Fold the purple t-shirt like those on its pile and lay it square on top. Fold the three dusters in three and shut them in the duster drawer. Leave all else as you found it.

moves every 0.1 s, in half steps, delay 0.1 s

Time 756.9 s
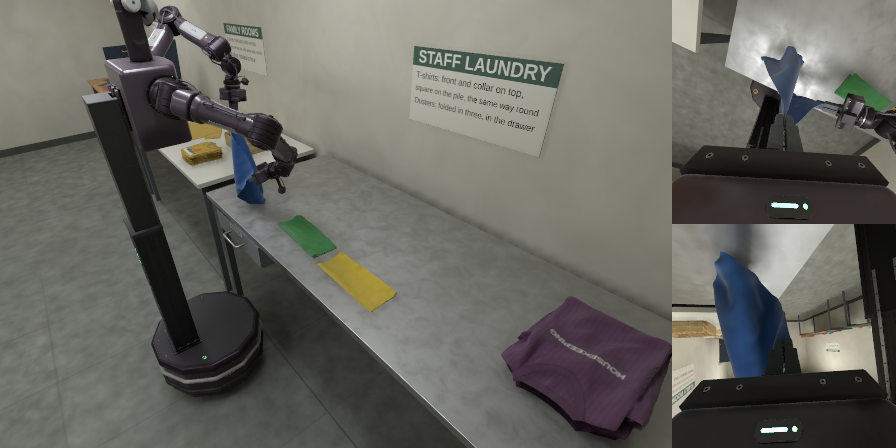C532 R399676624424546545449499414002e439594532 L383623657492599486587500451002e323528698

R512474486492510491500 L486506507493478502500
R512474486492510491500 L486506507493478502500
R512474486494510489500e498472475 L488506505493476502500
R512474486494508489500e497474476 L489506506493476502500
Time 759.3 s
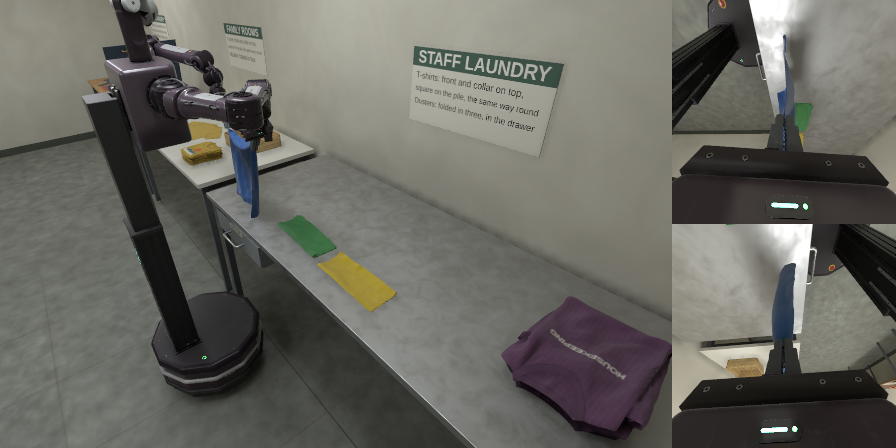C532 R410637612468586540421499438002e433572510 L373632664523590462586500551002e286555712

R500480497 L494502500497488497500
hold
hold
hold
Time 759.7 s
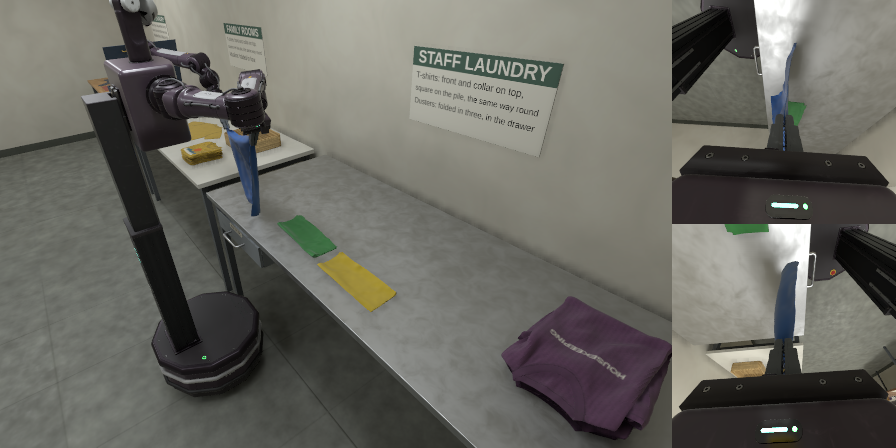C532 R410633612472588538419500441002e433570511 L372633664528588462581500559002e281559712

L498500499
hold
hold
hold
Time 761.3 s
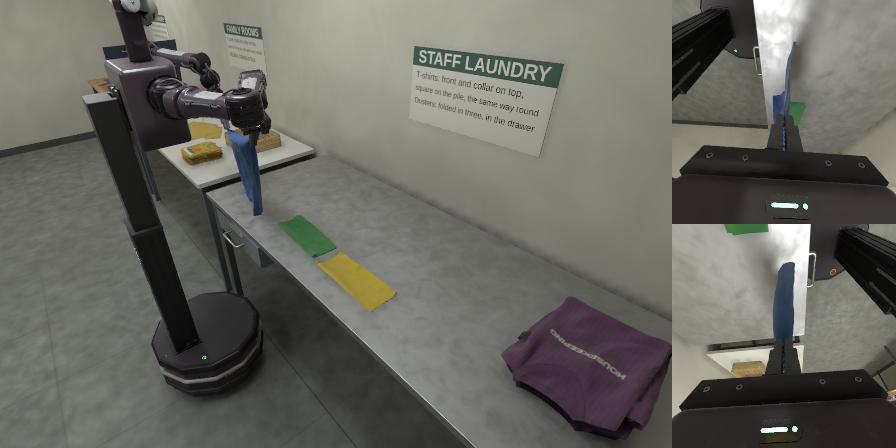C532 R410633612472588538419500441002e433570511 L372633664528588462581500559002e282559712

hold
hold
hold
hold
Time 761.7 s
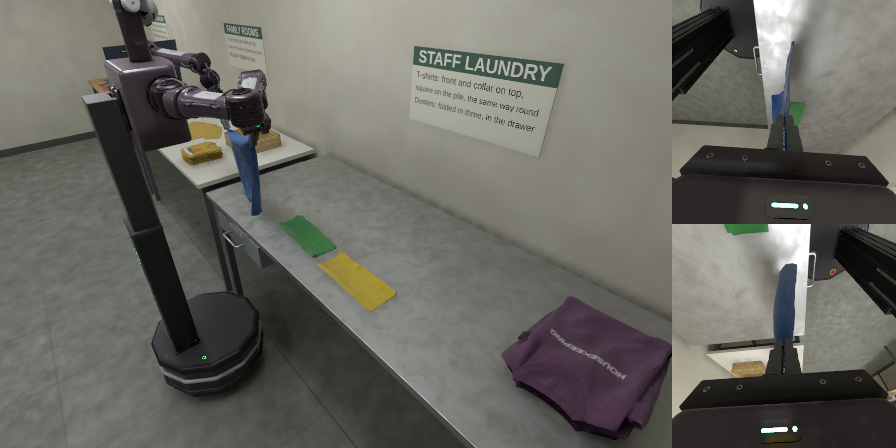C532 R410633612472588538419500441002e433570511 L372633664528588462581500559002e282559712

hold
hold
hold
hold
hold
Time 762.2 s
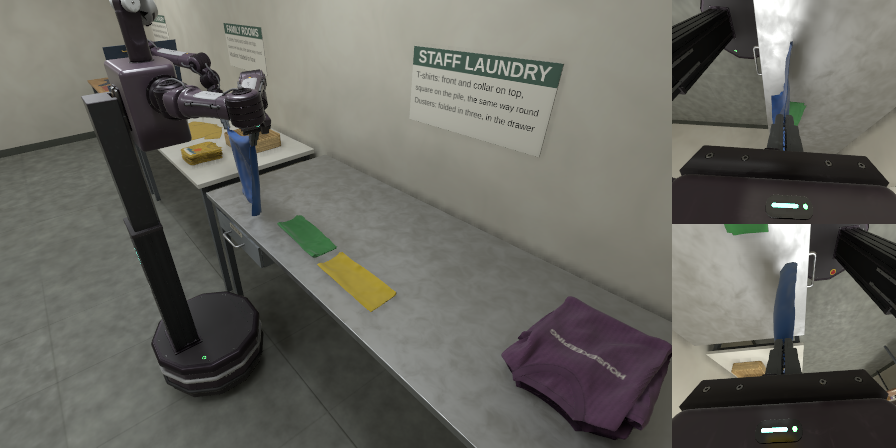C532 R410633612472588538419500441002e433570511 L372633664528588462581500559002e282559712

hold
hold
hold
hold
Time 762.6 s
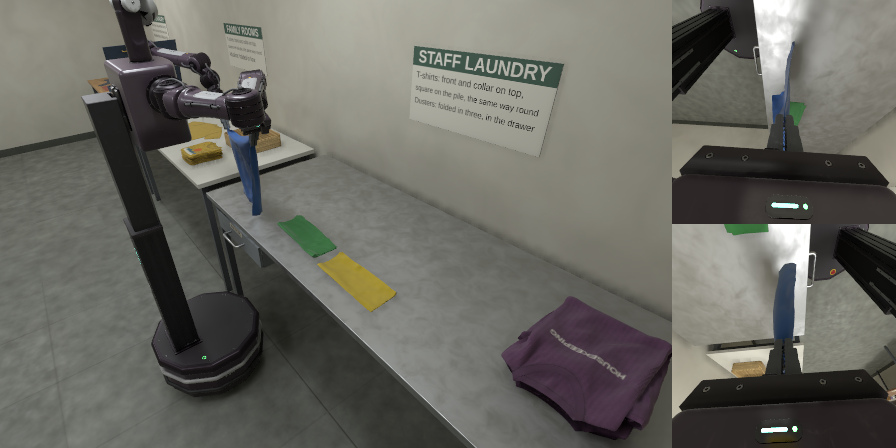C532 R410633612472588538419500441002e433570511 L372633664528588462581500559002e282559712

hold
R495502493490498497500 L493498496497500503500
R492506488481498494500e520482544 L487498494495498506500
R489508488478498495500 L485498495493498508500
R488508490477498493500 L485498495493500508500
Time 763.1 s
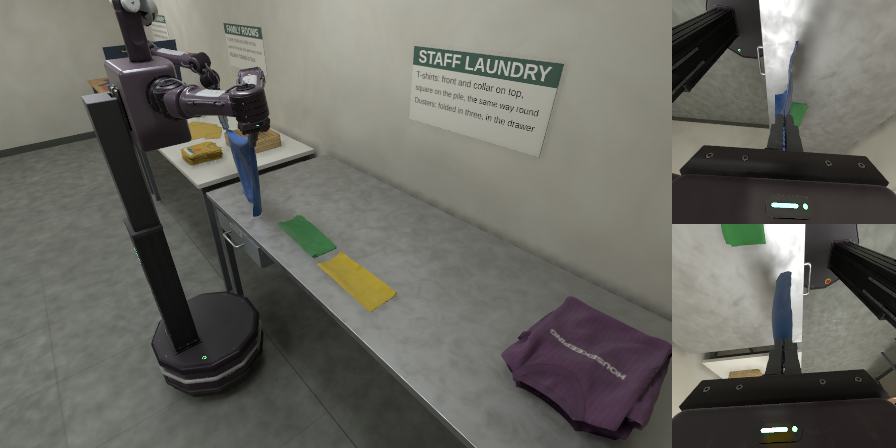C532 R410634610474592530420496440002e436568515 L371633663525588460580504560002e282559712

R486506488477498493500e521476558 L485498493493500508500
R488506487478498495500e514468557 L485498493495500509500
R489506485478498495500e511462554 L485498493496500507500
R492506485477496493500e510460559 L487498494495500506500
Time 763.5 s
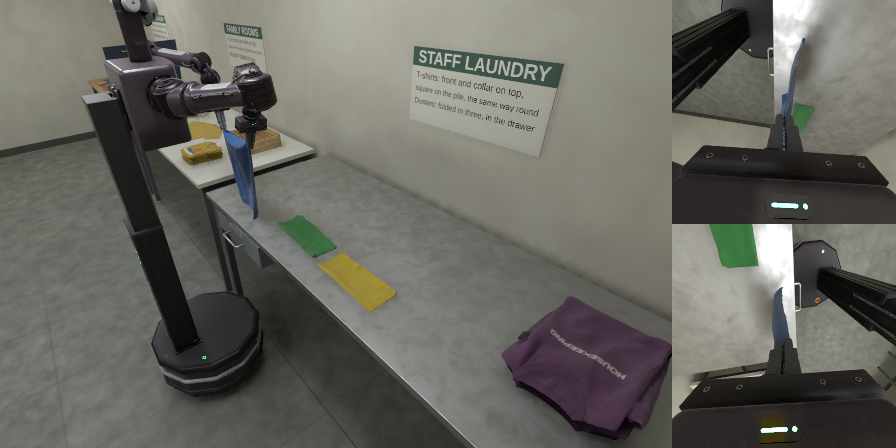C532 R407636608477597513420489440002e440563526 L368633663520588457580511559002e282559712

R490504487477496493500e506460563 L485498493493500508500
R489504488478498495500e502460559 L485498495493500508500
R490506487478498495500e497460558 L487498494495500506500
R490506487478498495500e494462559 L487498494495500506500
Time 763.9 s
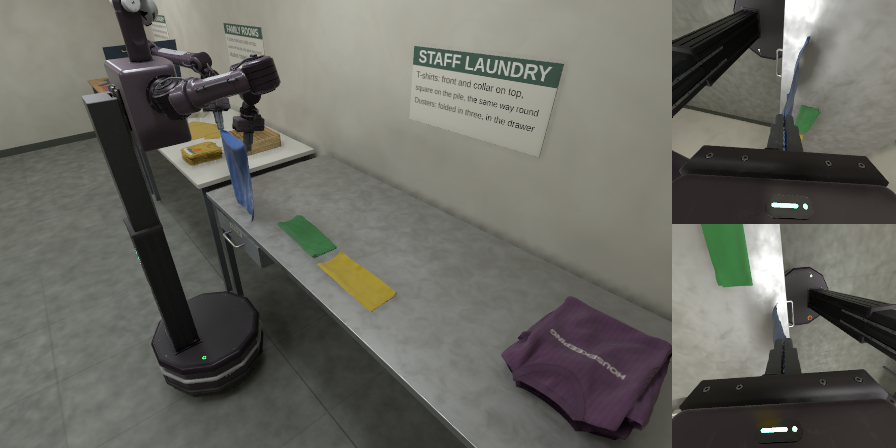C532 R405637606482598495421482441002e441554539 L365633662515587453579518559002e282559712

R492502491e494476537
R497498495496500499500
L500498494
L500498494
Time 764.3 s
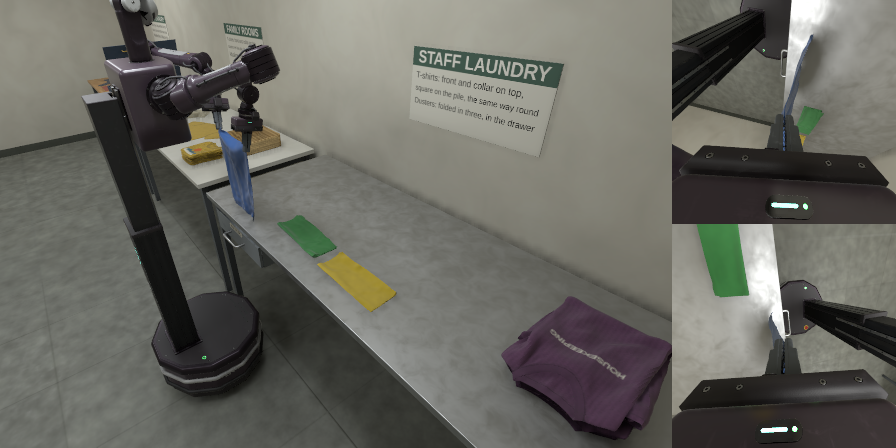C532 R404638605484598487421479442002e441549547 L364632662514586451578521558002e282559712

hold
hold
R498500499
hold
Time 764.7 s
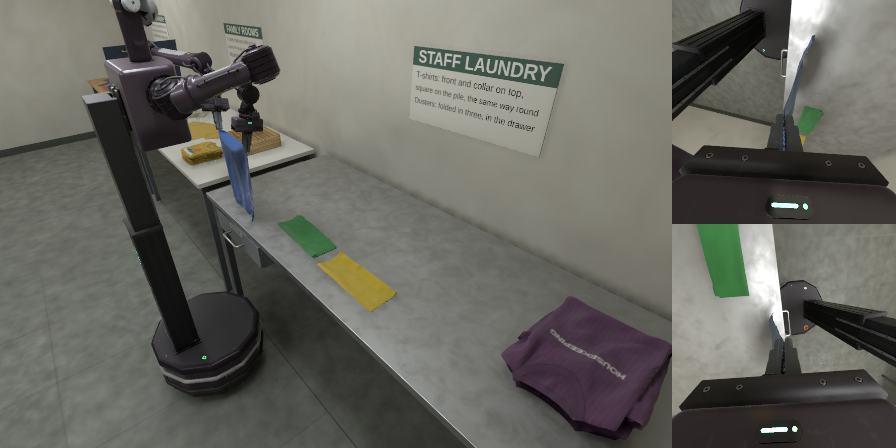C532 R404638604484598487421479442002e441549547 L364632661513586451578521558002e282559712

hold
hold
hold
hold
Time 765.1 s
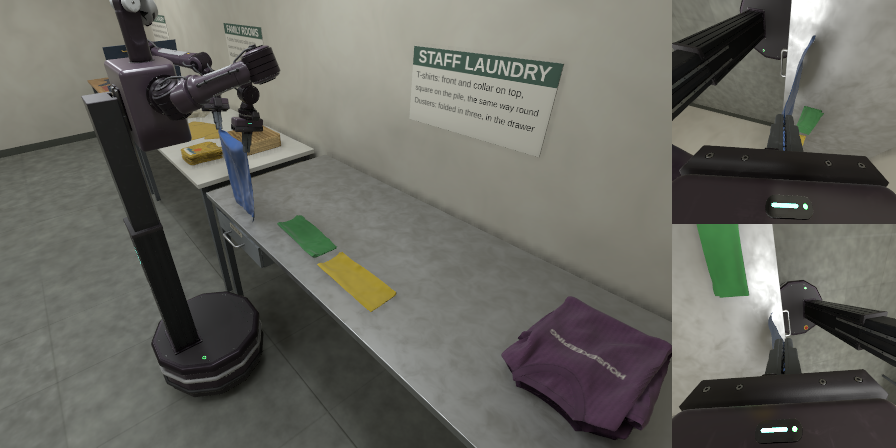C532 R404638604484598487421479442002e441549547 L364632661514586451578521558002e282559712

R500500494 L498498496
hold
hold
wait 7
Le509506502
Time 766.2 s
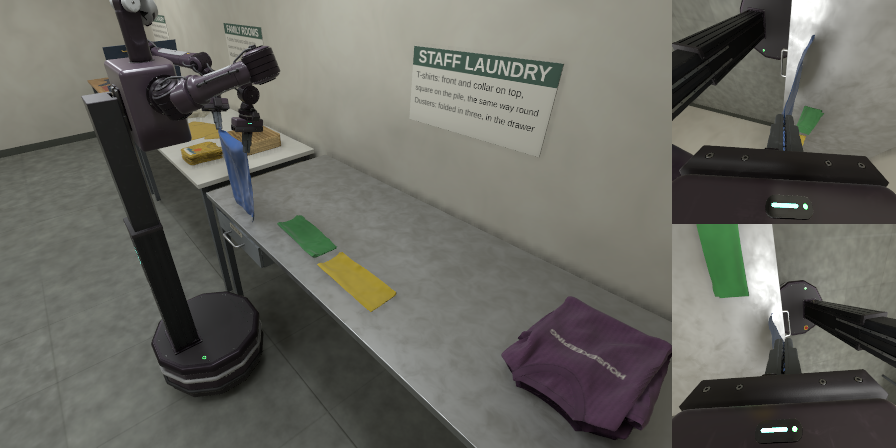C532 R405638604484598487421479442002e441549546 L364632661514586451578521558002e282559712

Le507516504
Le507522504
Le506524502
Le507520501
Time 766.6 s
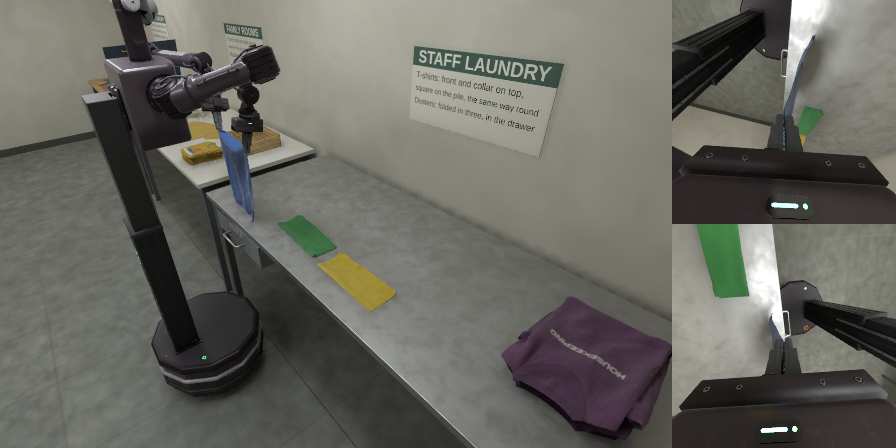C532 R405638604484598487421479442002e441549547 L364632661513586451578521558002e282562713

Le509520502
R495498493 L495498493500500503500e510518503
R479500482498500506500e495500496 L480500483496500507500
R462498470494500510500e497500495 L465498473492502509500
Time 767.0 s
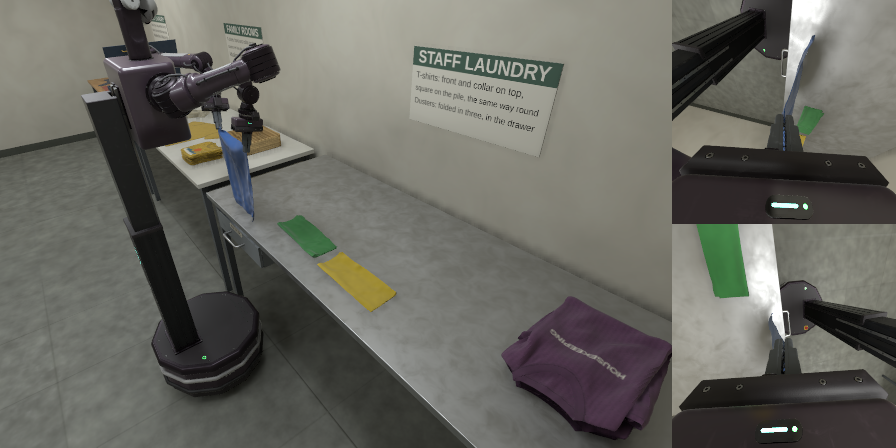C532 R404638604484598487421479442002e441548546 L364632661513586451578522558002e282566713

R456494465492500512500e498500496 L458498466491502511500
R455498464490500512500 L456500465491500513500
R455498466490500512500 L458500466491500513500
R456498468491500513500 L461498469492500512500
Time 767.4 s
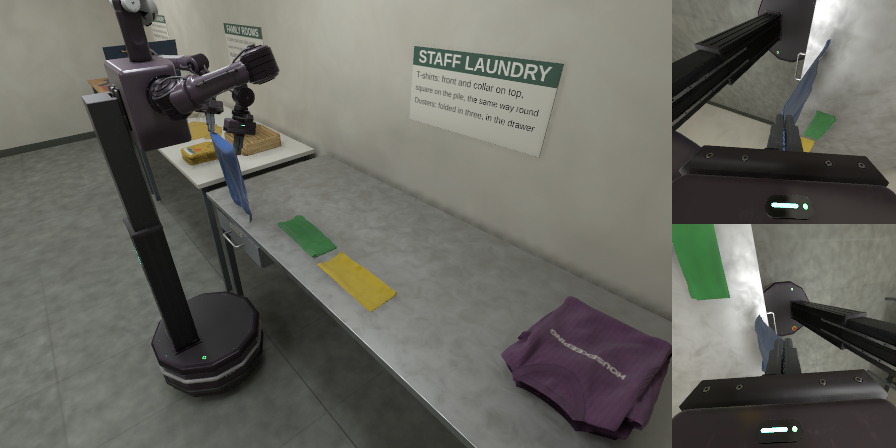C532 R395638597476595482423469444002e440549545 L355632655505584446576531556002e279568712

R458498466492500512500 L461498469491500511500
R458498466492500512500 L459498468491500511500
R459498468492500512500 L461498469492502512500
R462498470494500510500 L465498473492502512500e500514500
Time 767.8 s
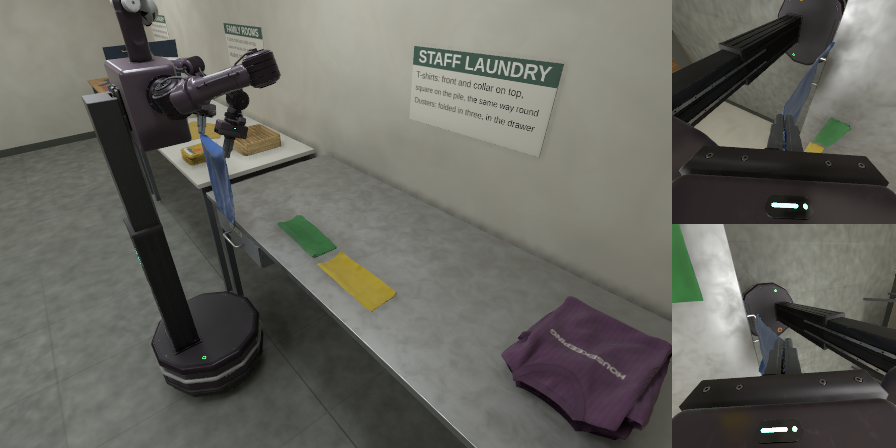C532 R386637591467591476427459446002e441551544 L347632648499580441573541554002e276569711

R476498479495500506500 L477500480e498518499
L489500491497500503500e500512500
R497500497499500502500
hold
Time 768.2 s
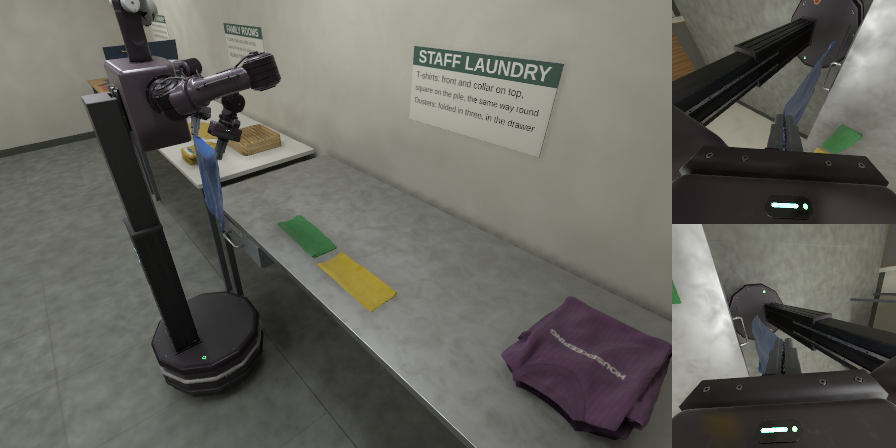C532 R381637587463589472429454447002e442553543 L342632645494578438571547552002e275572711

R500512497 L498510496
R498530496 L498530496
R497542497 L498542496
R498544499e506518518 L498544499
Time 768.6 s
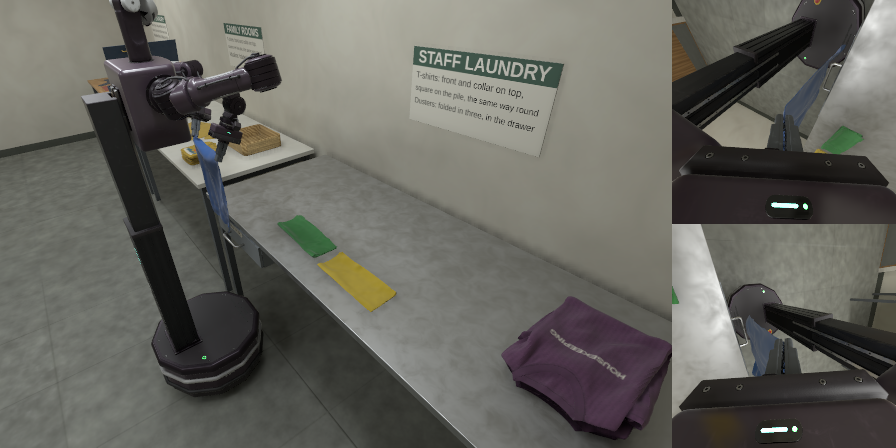C532 R381640587462588472429453448002e442555545 L341635645493578438571548552002e275573711

R501544498e504516517 L498544499
R500544497 L498544499
R509538505 L509536505501500498500
R526526519501500498500 L525526517503500497500
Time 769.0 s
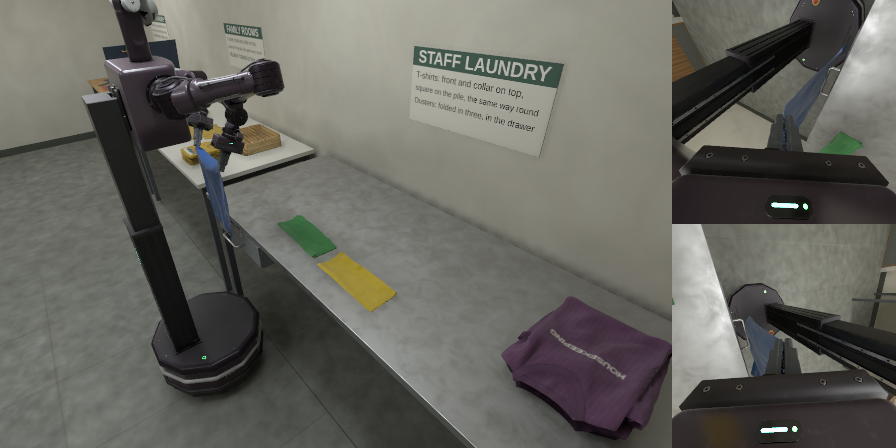C532 R381650587462588472429453448002e443559548 L341646645493578437571548552002e277576712

R537520527503500497500 L537520527
R539520528503500497500 L541518530503500497500
R539520528503500497500 L539518528
R537518527503500497500 L537518527503498497500
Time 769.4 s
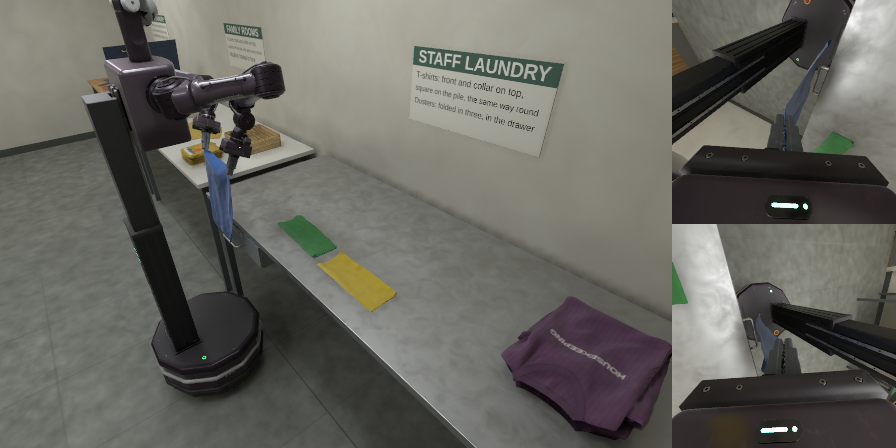C532 R388656592463589473428454447002e444561551 L349651650495579438572546552002e283577713

R537518527504500495500e498496517 L536518526503498497500
R537518527 L536518526504500495500e538502509
R536520526503500497500 L536522526e539500507
R532526525503500497500 L533526523503500497500
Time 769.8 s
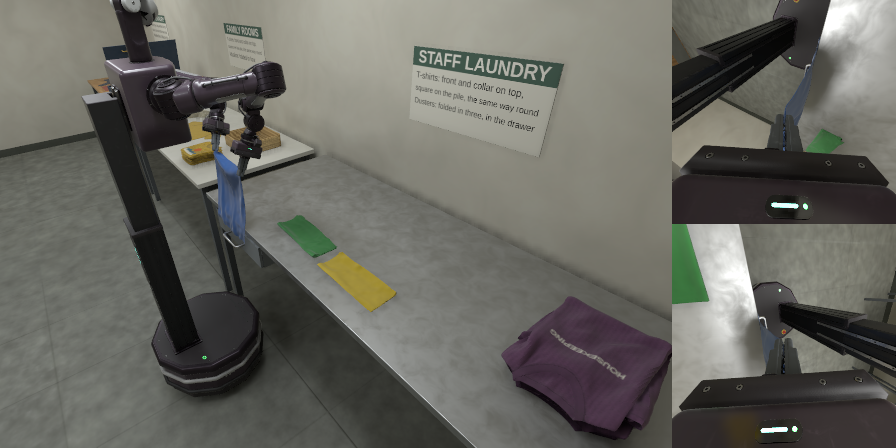C532 R398661600465590475427457446002e443561556 L358656657497580440573543553002e292578715

R531530522504500495500 L530528520504500495500
R531528522504500495500 L527528521504500495500
R530528520504500495500 L527528521504500495500
R529528522504500495500 L530528520
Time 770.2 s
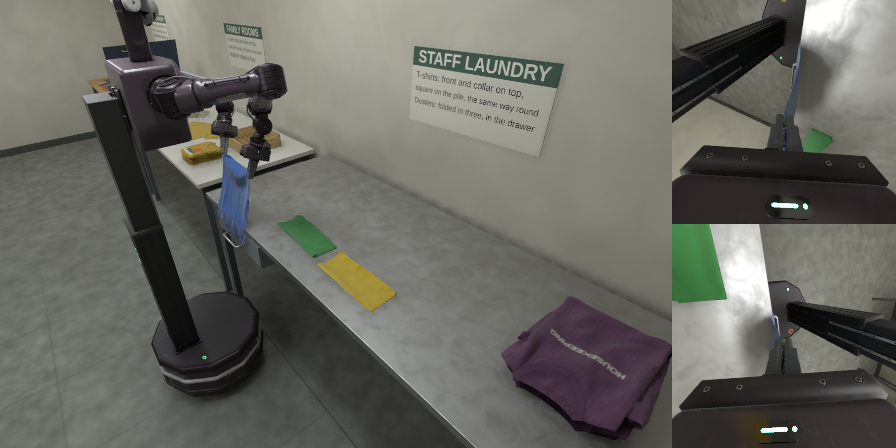C532 R404666604468592476427460445002e443563559 L365662662498581441574540554002e296580715

R529530522504500495500 L530528520503500497500
R530530520 L530528520504500495500
R530528520503500497500 L529528522504498495500
R529528522504500495500 L529528522504498495500
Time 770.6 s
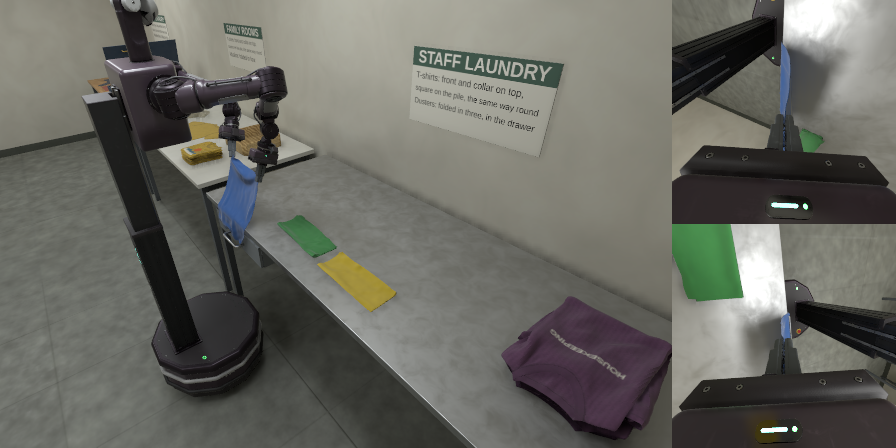C532 R412674610470593478425463444002e443567565 L372669667501582443575537555002e303583715

R529528522505500494500 L528528519504500495500
R530530520505500494500 L528528519505500494500
R530530520505500494500 L528530519505500494500
R529530522505500494500 L527530521505500494500
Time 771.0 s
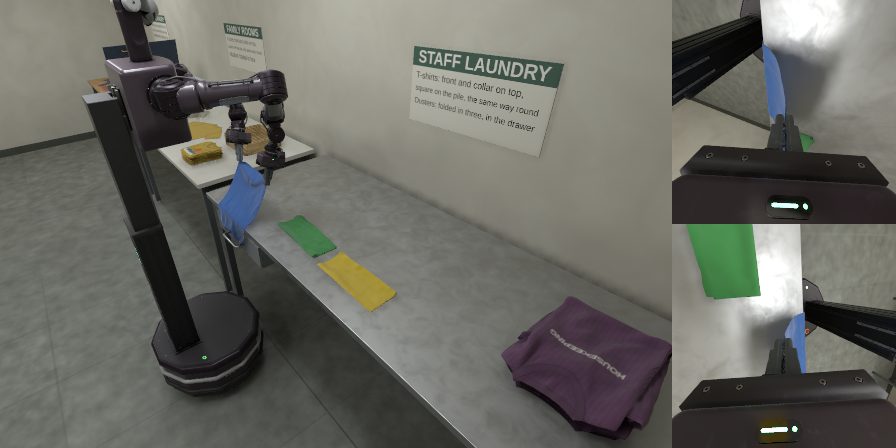C532 R418680614473594481424467444002e443570567 L378675672504583445576533556002e307585715

R527530521505500494500e495512525 L526530519505500494500
R528530519504500493500e492512528 L528530519505500494500
R530530520504500493500e492524522 L528530519505500494500
R529530522505500494500 L528530519505500494500
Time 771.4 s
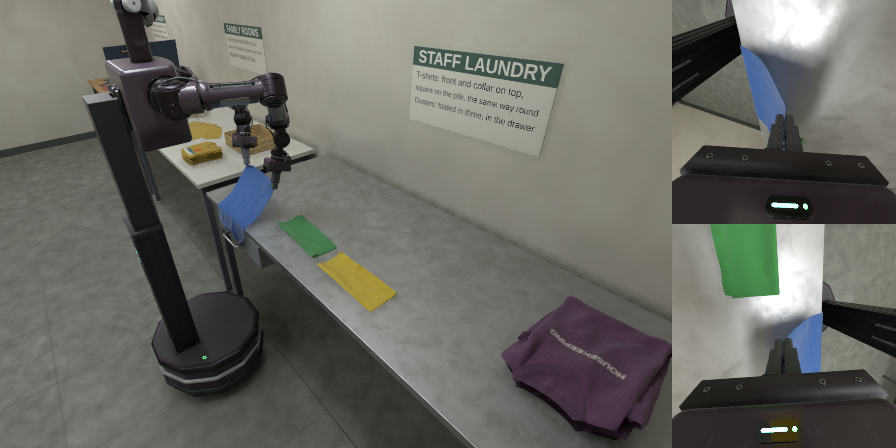C532 R425687619478596483423472443002e441573572 L384682676507585448578528556002e312588714

R528532519505500494500 L527530521505500494500
R527532518505500494500 L526530519505500494500
R519520514505500494500 L519520514505500494500
R509506505 L507508504
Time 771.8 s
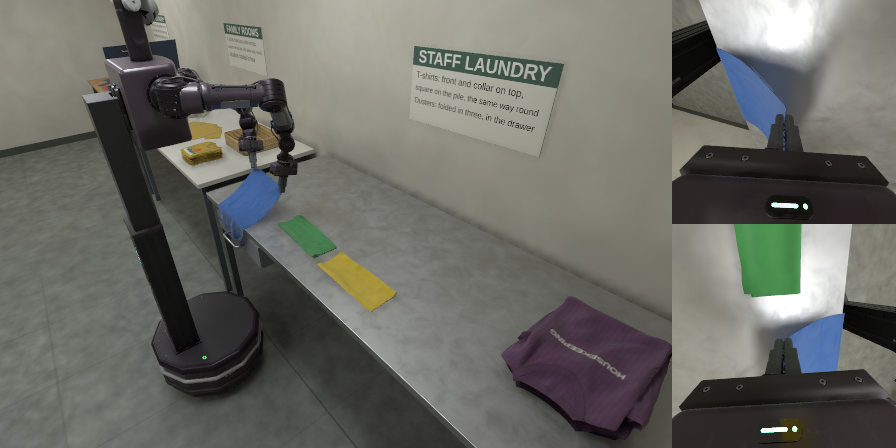C532 R431694624482597487422477442002e440578576 L391689681511586450579523557002e318590712

R500500500
hold
hold
hold
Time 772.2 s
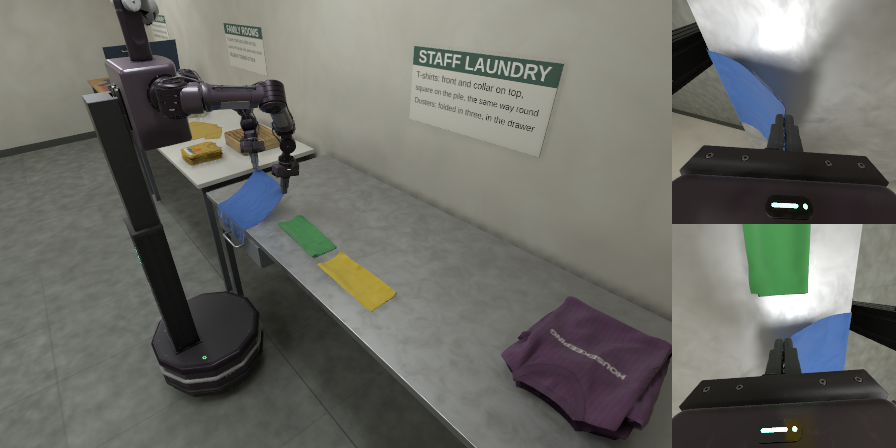C532 R432695625483598488422479441002e440579576 L392690682512587451579521557002e318591712

hold
hold
hold
R509506505503502497500e498514506 L507508504501498498500
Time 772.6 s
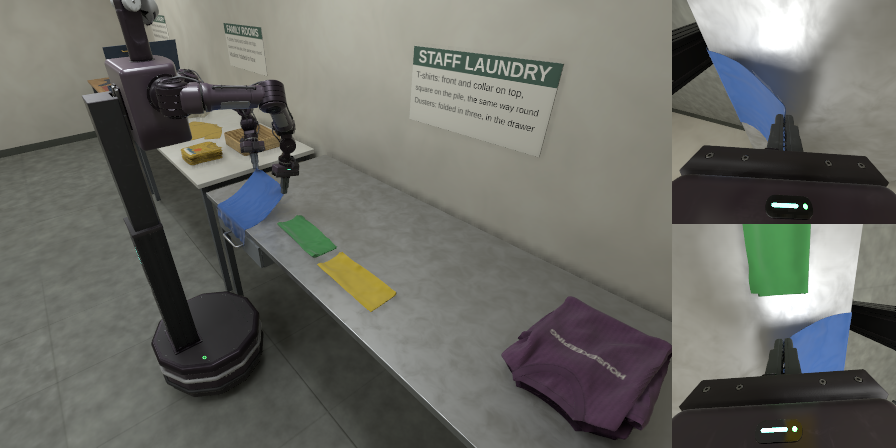C532 R432695625483598488422479441002e440579576 L392690682512587451579521557002e318591712

R522516514504502495500e495530506 L518516513504498495500
R528522516504500495500 L521520515504500495500
R527520518504500495500 L524518515502500494500
R525520517504500495500 L522518514504498493500
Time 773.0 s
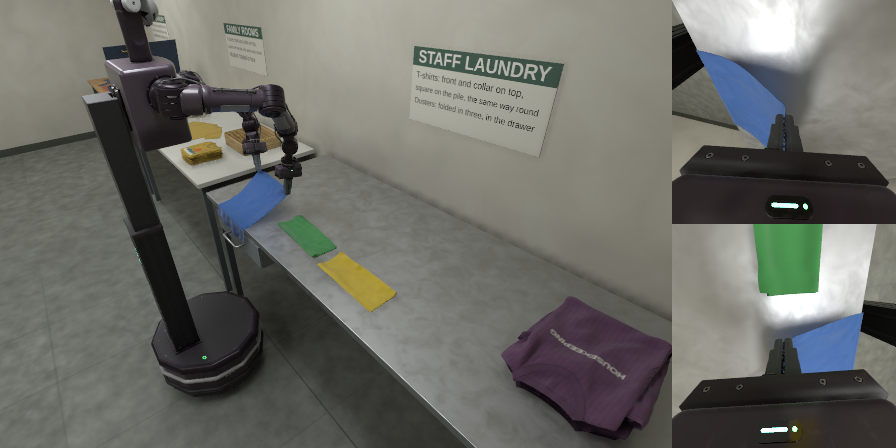C532 R436698628485598490421482442002e439583577 L395693684514587453579519558002e321593711

R525518517505500494500 L519518514505498494500
R524518515505500494500 L518518513505500494500
R524516515502500494500 L518516513505500494500
R523514517504500495500 L519514514504500495500
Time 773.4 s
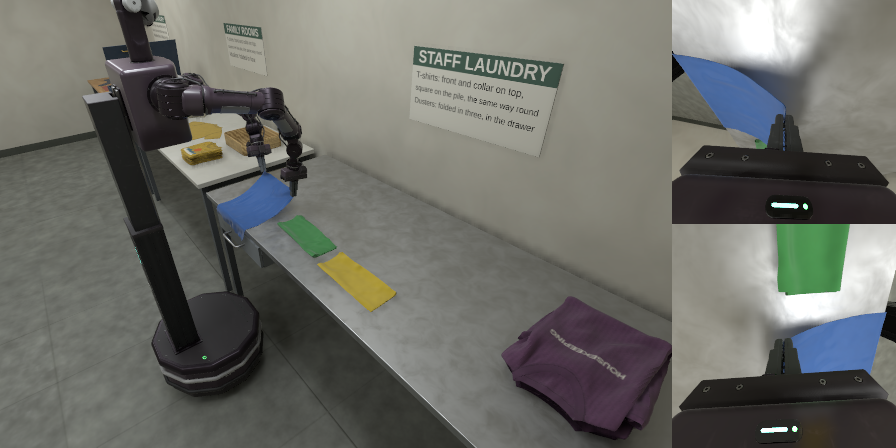C532 R442703632489599493420487441002e437586580 L400698688518587455580514559002e324595709

R523514517505500494500 L519514514504500495500
R524516515505500494500 L518514513504500495500
R521514513504500495500e484526515 L516514512504500495500
R510508506503500497500e488522511 L509508505
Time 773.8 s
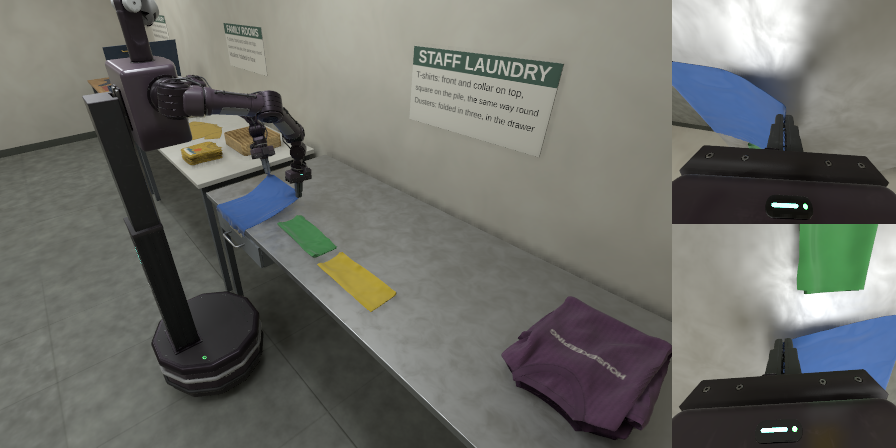C532 R448707636493600495420491441002e435589584 L405701691521588457580509559002e328597707

Re493512508
hold
hold
hold
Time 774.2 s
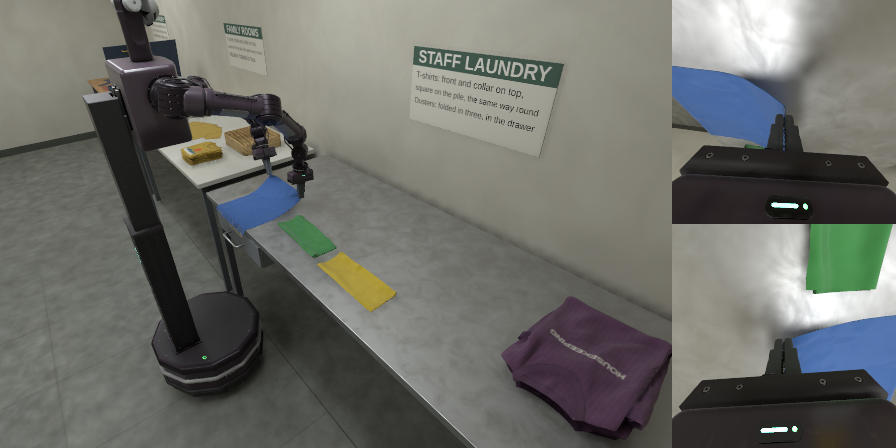C532 R449708637494600496420493441002e434592584 L406703692522588458580508559002e329598706

hold
hold
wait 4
R501498498 L503498500501500498500
R503498500501500498500 L506498502503500497500
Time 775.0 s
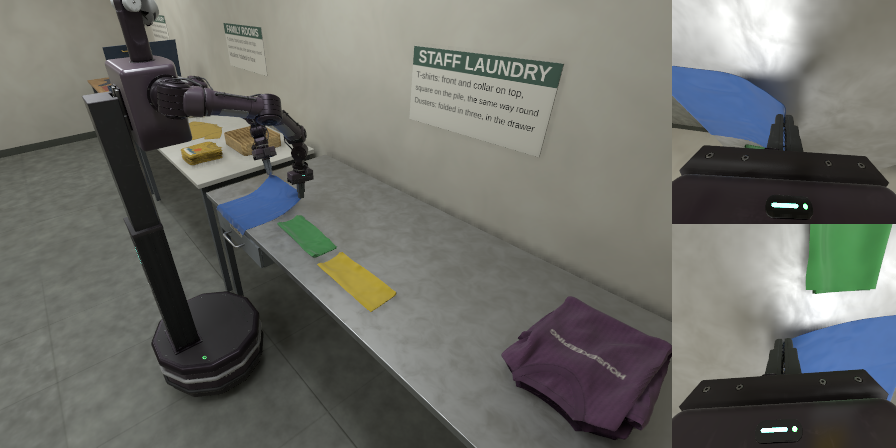C532 R449708637494600496420493441002e434592584 L406703692522588458580508559002e329598706

R500498500501500496500 L507498504
R500498500 L507496504503500497500
R503498500501500498500 L507496504
R503498500501500498500 L507498504503500497500
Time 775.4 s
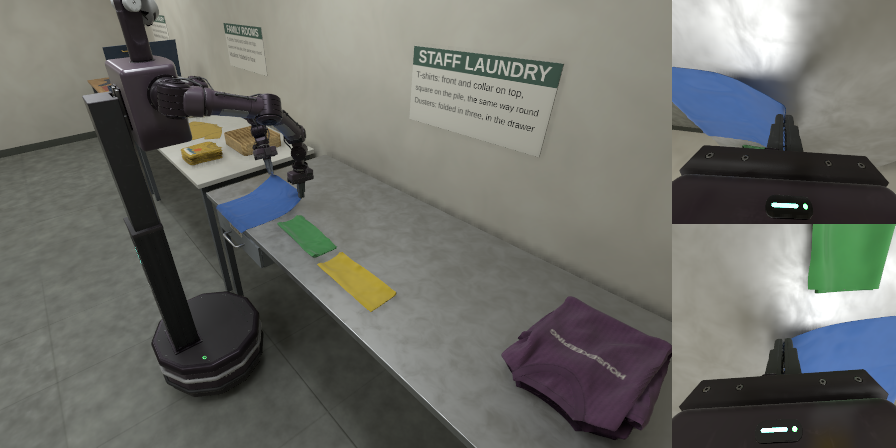C532 R450708638496600497419495441002e434592584 L408702693524588459580505559002e329598706

R503498500503500497500 L507498504
L506498502501498498500
R501498498
L498498499501500498500
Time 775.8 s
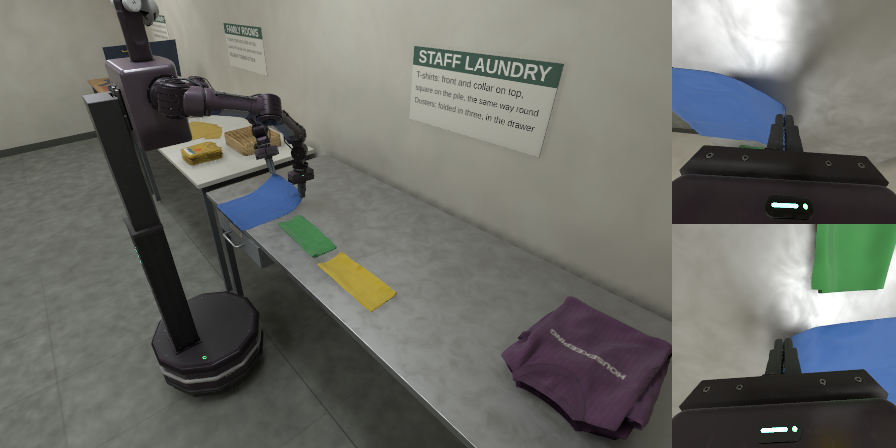C532 R451708639497600498419496441002e434591584 L410702695526588460580504560002e330598706

hold
hold
hold
R489496491504500495500 L488496490504500498500
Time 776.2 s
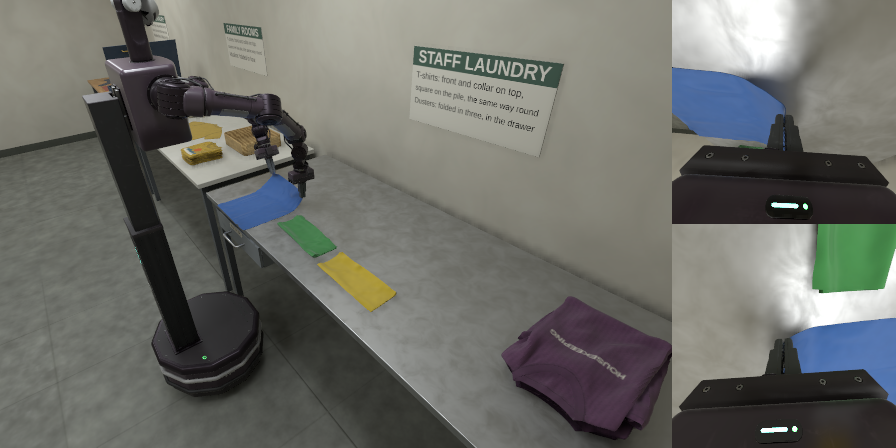C532 R451708639497600498420496441002e434592584 L410702695526588461580503560002e330598706

R480494483508500491500 L479494482508500494500
R476492479509500489500 L476490479511500491500
R476492479509500489500 L476490479511500491500
R479492482508502491500 L476492479508500491500
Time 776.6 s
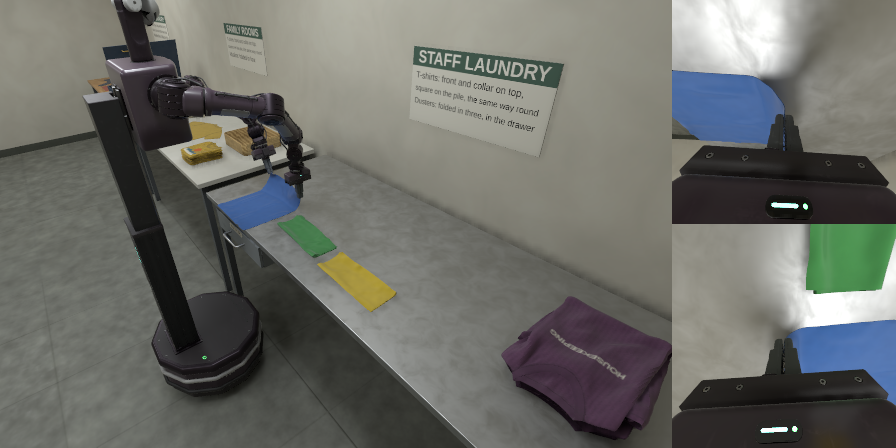C532 R448707636503600502420503441002e437590577 L407701692529589465580497560002e323597709

R479494485508502491500 L477494480508500491500
R477494483508500491500 L477492483509500492500e472492508
R479494482508498491500 L476492482509500492500
R479496482509500489500 L477496480511500491500
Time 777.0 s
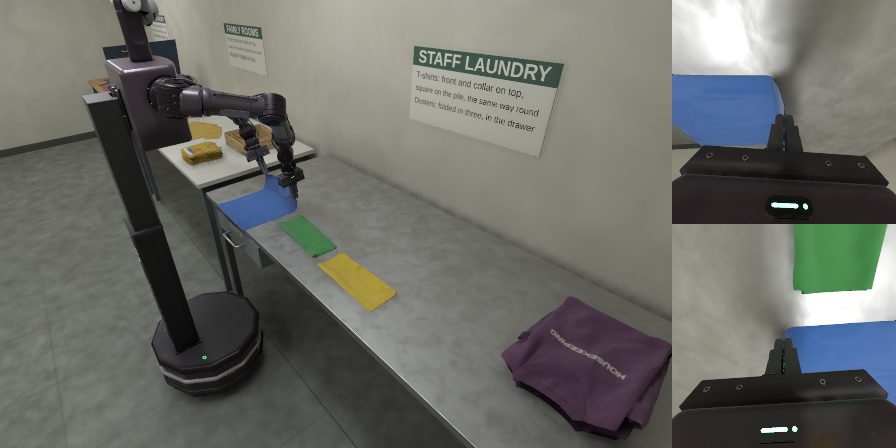C532 R442706633511599509420514442002e441588569 L401700688536589472580487559002e312595712

R477500480509500489500 L476500479511500491500
R477500480511498491500 L474500481509500489500
R480500483511500491500 L474502481509500489500
R480500483511500491500 L476502479511500491500
